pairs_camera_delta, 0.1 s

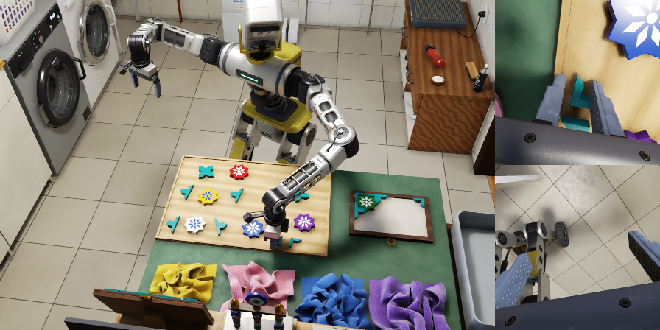R -395 -299 1993, 3 69 72, -81 -40 42, 110. L 89 253 1674, 3 69 72, 20 -71 68, 28. Base. Camera 1413, -3 -69 -72

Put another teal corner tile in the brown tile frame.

R: position x=+0 y=+0 z=+0 | L: grip=-28 | base forward=+0 left=+0 turn_left=+0.0
